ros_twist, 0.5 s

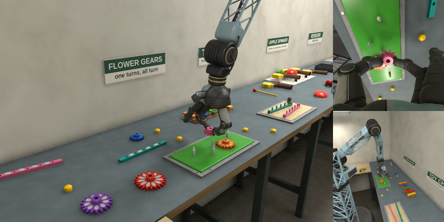R 434 -347 76, 5 -7 -100, 37 -93 8, 23, tips 0 -25 158, 30 110 168, 0 21 160, -30 113 167. Base. Camera 765 534 478, -18 -93 -33, -98 19 0

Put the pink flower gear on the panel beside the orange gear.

twist: {linear: {x: -0.006, y: 0.019, z: -0.009}, angular: {x: 0.04, y: 0.04, z: 0.05}}
gripper: {position: 0.008}
thumb: {thumb_x: 0.000, thumb_y: 0.000, thumb_z: 0.000}
index: {index_x: 0.000, index_y: 0.000, index_z: 0.000}
middle: {middle_x: 0.000, middle_y: 0.000, middle_z: 0.000}
ring: {ring_x: 0.000, ring_y: 0.000, ring_z: 0.000}
cmd_vel: {linear: {x: 0.000, y: 0.000}, angular: {z: 0.000}}
